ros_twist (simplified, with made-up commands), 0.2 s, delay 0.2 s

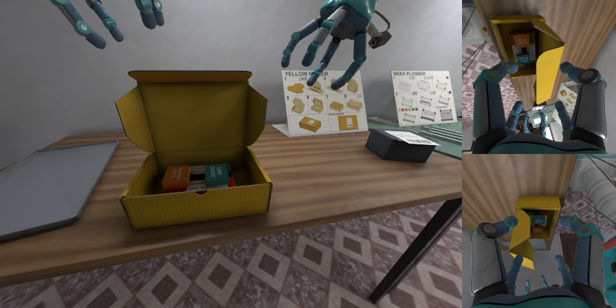R 466 -222 1038, 1 48 -87, -71 62 34, 88, tips 0 -51 123, 50 0 123, 0 51 123, -50 0 123. L 481 75 1096, 23 -33 -92, 75 66 -5, 87, tips 0 50 123, 50 0 123, 0 -50 123, -51 0 123. Base. Head -11 27. Camera 167 -17 1035, 88 -16 -45, -18 -98 0

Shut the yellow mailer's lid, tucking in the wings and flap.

right_twist: {linear: {x: 0.157, y: 0.169, z: -0.034}, angular: {x: 0.03, y: -0.02, z: 0.06}}
right_gripper: {position: 0.088}
right_thumb: {thumb_x: 0.000, thumb_y: 0.000, thumb_z: 0.000}
right_index: {index_x: 0.000, index_y: 0.000, index_z: 0.000}
right_middle: {middle_x: 0.000, middle_y: 0.000, middle_z: 0.000}
right_ring: {ring_x: 0.000, ring_y: 0.000, ring_z: 0.000}
left_twist: {linear: {x: 0.171, y: 0.079, z: -0.091}, angular: {x: -0.43, y: 0.46, z: -0.12}}
left_gripper: {position: 0.088}
left_thumb: {thumb_x: 0.000, thumb_y: 0.000, thumb_z: 0.000}
left_index: {index_x: 0.000, index_y: 0.000, index_z: 0.000}
left_middle: {middle_x: 0.000, middle_y: 0.000, middle_z: 0.000}
left_ring: {ring_x: 0.000, ring_y: 0.000, ring_z: 0.000}
cmd_vel: {linear: {x: 0.000, y: 0.000}, angular: {z: 0.00}}
head: {pan: 0.00, tilt: 0.00}
